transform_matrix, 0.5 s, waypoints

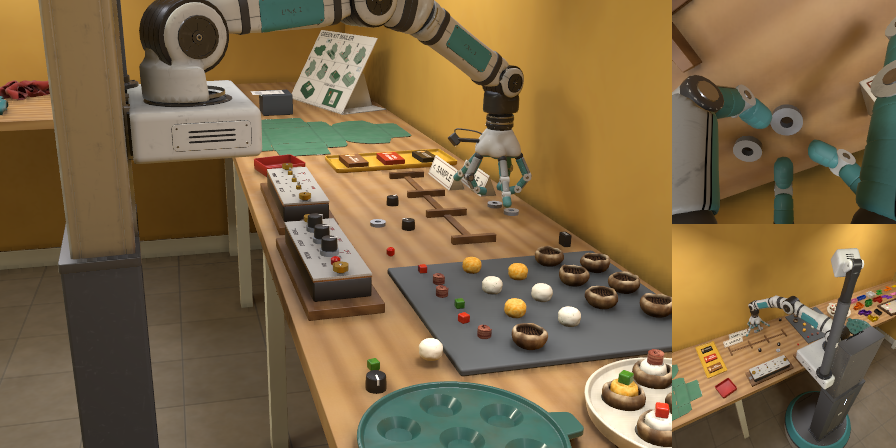R 744 214 32, -1 0 -100, 100 7 -1, 43, tips 0 -30 132, 111 -36 131, 17 24 132, -18 24 132, -111 -36 131. Base. Camera -33 -1287 528, 25 91 -32, 96 -26 -1
matrix: -0.071 0.997 -0.009 0.744 0.997 0.071 -0.001 0.214 0.000 -0.009 -1.000 0.032; gripper: 0.043; thumb: 0.000 -0.030 0.132; index: 0.111 -0.036 0.131; middle: 0.017 0.024 0.132; ring: -0.018 0.024 0.132; little: -0.111 -0.036 0.131
base: 0.000 0.000 0.000

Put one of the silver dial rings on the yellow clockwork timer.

matrix: -0.092 0.996 0.004 0.747 0.996 0.092 0.000 0.215 -0.001 0.004 -1.000 0.001; thumb: 0.000 -0.029 0.132; index: 0.113 -0.037 0.130; middle: 0.018 0.024 0.132; little: -0.113 -0.037 0.129
